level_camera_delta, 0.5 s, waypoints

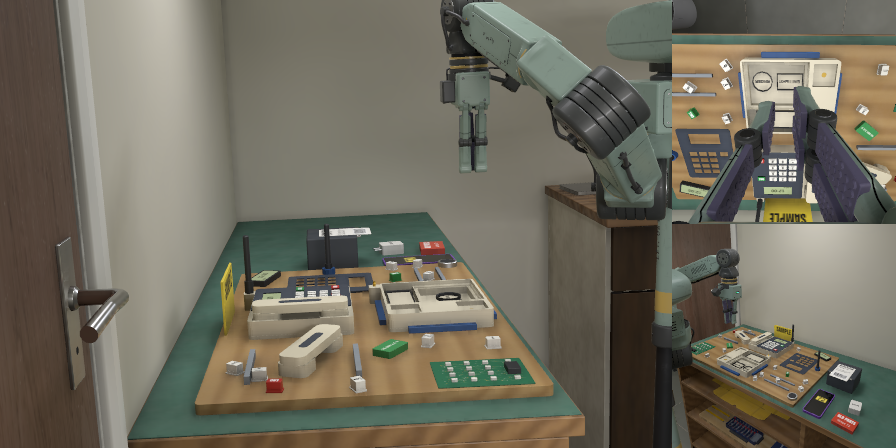R 219 165 1429, 1 100 1, 2 1 -100, 15. Base. Camera 436, -1 18 98, 100 5 0

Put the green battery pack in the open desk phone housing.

R490504485499498501529 B500500500
